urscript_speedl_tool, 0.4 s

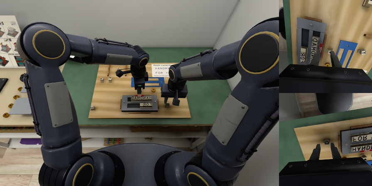R 155 614 340, 1 100 0, -100 1 5, 33. L -4 605 411, 0 100 0, -11 0 99, 33. Base. Head 0 58. Camera 1497, 0 84 54, 100 0 0

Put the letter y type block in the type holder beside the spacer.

speedl(in_tool([0.001, 0.005, 0.010, 0.00, 0.00, 0.00]), a=5) # right
rq_move(179) # right
speedl(in_tool([0.004, 0.228, 0.000, 0.00, 0.00, -0.31]), a=5) # left
rq_move(179) # left
set_base([0.000, 0.000, 0.000])
set_head([0.00, 0.00])
